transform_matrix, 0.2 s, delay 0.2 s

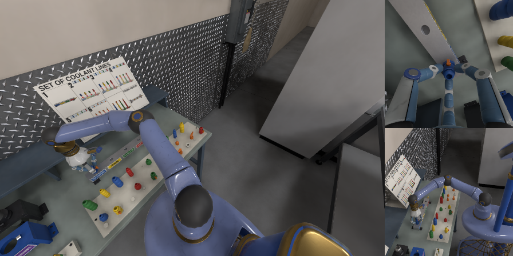R 595 160 70, -1 0 -100, -49 87 0, 27, tips 0 -22 146, 18 10 147, -19 11 146. Base. Camera -9 90 730, 43 -52 -74, -77 -64 0
matrix: -0.870 -0.492 -0.009 0.595 -0.492 0.870 -0.003 0.160 0.009 0.002 -1.000 0.070; gripper: 0.027; thumb: 0.000 -0.022 0.146; index: 0.018 0.010 0.147; middle: -0.019 0.011 0.146
base: 0.000 0.000 0.000

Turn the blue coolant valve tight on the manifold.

matrix: -0.865 -0.502 -0.007 0.595 -0.502 0.865 -0.003 0.160 0.008 0.001 -1.000 0.067; gripper: 0.006; thumb: 0.000 -0.012 0.142; index: 0.005 0.003 0.140; middle: -0.007 0.004 0.140
